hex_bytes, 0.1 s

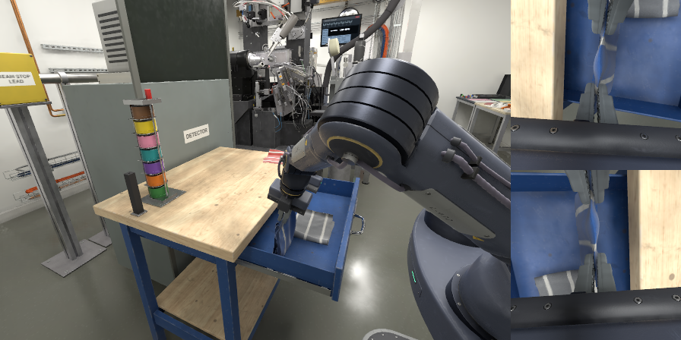R 111 399 679, -34 93 -10, -86 -27 42, 4. L 71 398 604, -14 93 33, 86 28 -42, 4. Base. Camera 1247, -1 37 93, 100 3 0

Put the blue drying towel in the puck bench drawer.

7F87AB81D80A804805FC37F885481A7EC8077F8FB8800800800
